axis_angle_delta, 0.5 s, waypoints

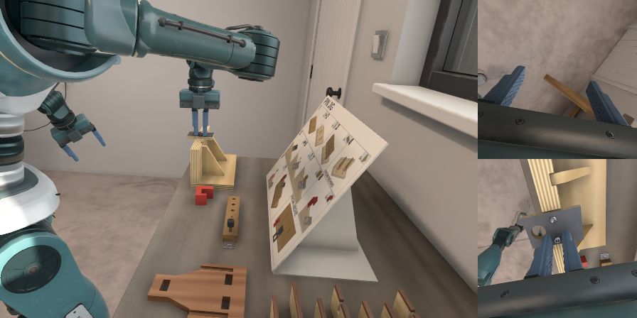R 464 -57 977, 0 -1 -100, 63 -78 1, 15. L 299 316 861, 49 9 -87, 83 -36 43, 88. Base. Camera -146 -682 1240, 73 57 -37, 63 -78 5

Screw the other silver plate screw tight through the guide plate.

right position: 0.0 0.0 0.0; rotation: -0.03 -0.56 0.83 0.4; gripper: 0.1
left position: 0.0 0.0 0.0
base: 0.0 0.0 0.0
